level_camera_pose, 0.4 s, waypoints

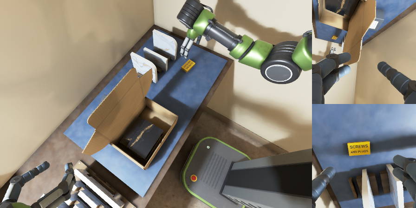R 151 618 577, -1 100 -1, -67 -2 -75, 95, tips 0 -57 146, 12 55 146, -12 55 147. L -250 395 13, 12 63 77, -99 -1 16, 43, tips 0 31 145, 12 -30 147, -12 -30 147. Base. Camera 795, -4 91 41, 100 4 0
R538655394499600499433498425095t500500500i500500500m500500500 L438599253512563577401499516043t500500500i500500500m500500500 B500500500

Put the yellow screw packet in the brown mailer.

R540679397500600501432500427096 L437624253512563577401499516044
